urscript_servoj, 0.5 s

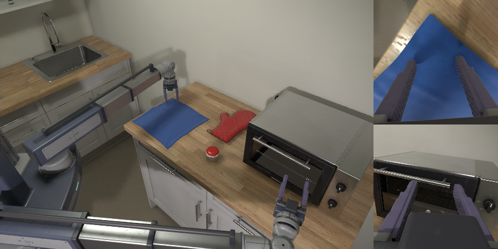R joints 8 185 216 92 -71 -90, 953 -68 1184, 45 89 3, 89 -45 0, 53. L joints 52 160 191 0 -90 -143, 512 764 939, 0 0 -100, 100 -2 0, 58. Torso joints 689. Camera 625 -594 1905, -2 76 -65, 100 -2 -5
servoj([0.1393, 0.185, 0.216, 1.6019, -1.2391, -1.5791]) # right
rq_move(85) # right
servoj([0.9082, 0.160, 0.191, -0.0050, -1.5691, -2.4972]) # left
rq_move(70) # left
set_torso([0.689])

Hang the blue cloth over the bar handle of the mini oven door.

servoj([0.1391, 0.186, 0.216, 1.6042, -1.2388, -1.5798]) # right
servoj([0.9115, 0.161, 0.192, 0.0034, -1.5735, -2.5044]) # left
set_torso([0.686])
